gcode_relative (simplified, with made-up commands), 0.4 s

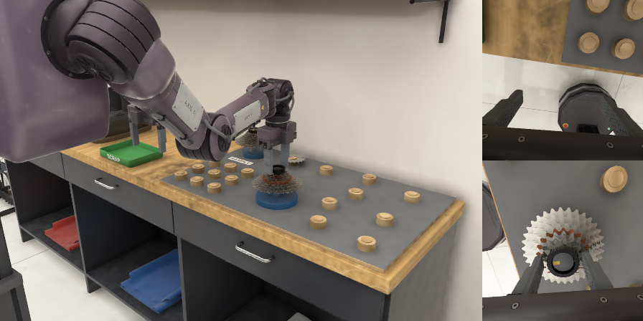R 643 -115 895, 0 0 -100, 99 -13 0, 54. L 516 265 919, 0 0 -100, 0 -100 0, 110. Base. Camera -320 -759 1355, 73 58 -36, 62 -79 -2

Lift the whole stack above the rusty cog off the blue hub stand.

T1 G91 G1 X0.3 Y-0.3 Z-0.1 A0.4 B-0.2 C-40.4 S53.5
